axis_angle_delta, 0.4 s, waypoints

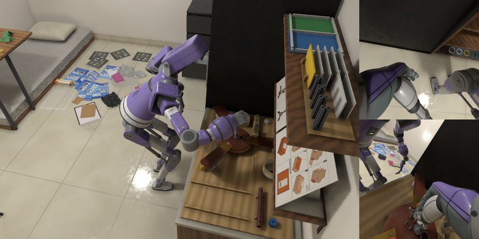R 461 -276 933, 1 2 -100, -1 100 2, 0, tips 15 40 124, 16 53 125, 6 45 62, -10 43 56. L 122 313 519, -59 -53 -61, -65 -12 75, 96, tips 15 12 123, 21 -106 124, 4 -106 125, -13 -107 122. Base. Camera 157 -1440 2181, 0 71 -71, 100 -1 -1

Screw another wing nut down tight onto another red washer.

right position: 2.7 5.6 -2.3; rotation: 0.32 -0.32 -0.89 1.7; gripper: 0.1; thumb: 0.1 0.8 -0.2; index: 0.1 -0.6 -0.2; middle: 0.0 0.0 0.0; ring: 0.0 -0.1 0.1
left position: 0.0 0.0 0.1; rotation: -0.97 -0.22 -0.14 0.3
base: 0.0 0.0 0.0
